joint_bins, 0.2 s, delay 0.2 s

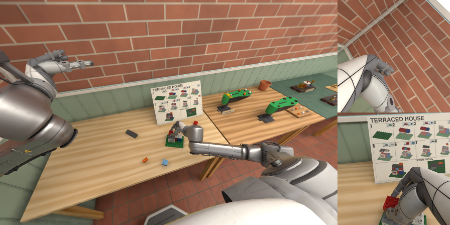R joints 12 52 -51 119 -3 -53 115, 559 -216 85, 27 52 -81, 88 -47 -1, 14, tips 15 29 134, 17 69 135, 7 49 67, -11 46 60. L joints 52 48 -41 144 -4 -88 157, 589 114 599, 70 -71 2, -71 -70 -1, 104, tips 9 10 133, 25 -112 135, 6 -113 135, -11 -113 131. Torso joints 820. Camera 131 -30 723, 67 -26 -69, -36 -93 0

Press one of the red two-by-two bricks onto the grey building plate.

128 128 128 128 128 128 128 1 128 128 128 128 128 128 128 128 128 128 128 128 128 128 128 128 128 128 128 255 128 128 128 128 128 128 128 128 128 128 128 128 128
